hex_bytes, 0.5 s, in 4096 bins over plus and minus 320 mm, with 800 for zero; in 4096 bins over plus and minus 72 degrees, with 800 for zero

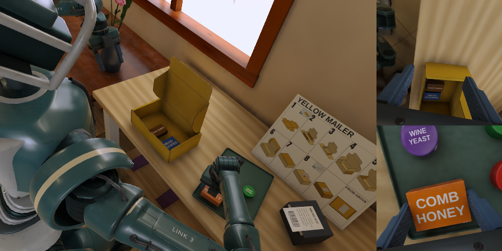R 232 747 412, 11 98 17, 84 0 -55, 76. L -195 559 814, 29 95 -9, 73 -17 66, 70. Base. Camera 773, 13 71 69, 98 -18 0

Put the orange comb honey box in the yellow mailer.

84F7D46B67F87FE82A7178008008008008008005D1800800800
